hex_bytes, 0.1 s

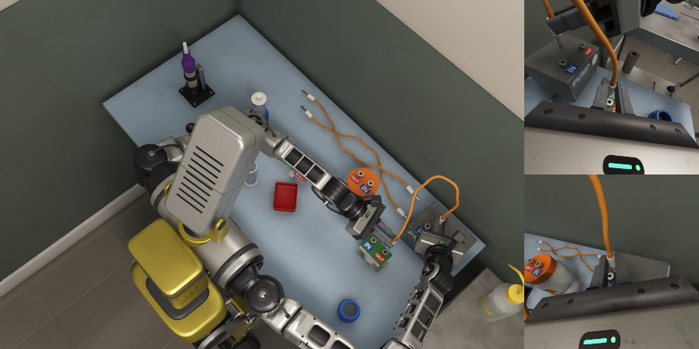R 485 1367 493, 30 44 85, 94 0 -34, 13. L 353 1403 452, 74 43 -51, -56 0 -83, 13. Base. Camera 2343, 0 91 42, 100 0 0

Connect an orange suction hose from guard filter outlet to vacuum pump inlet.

7DC7B280E7FE81C7FCFFF7E582780380281C804FFF800800800
